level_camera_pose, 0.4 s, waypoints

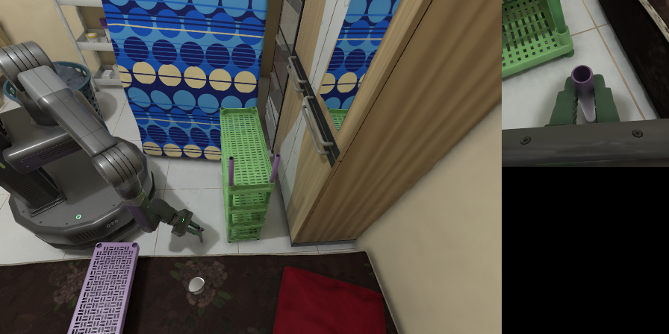R -154 1055 467, 78 61 -16, -20 0 -98, 15. Camera 1055, 6 77 63, 100 -8 0
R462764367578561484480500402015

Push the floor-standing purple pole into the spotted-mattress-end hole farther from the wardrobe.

R461740374579560490487500401000
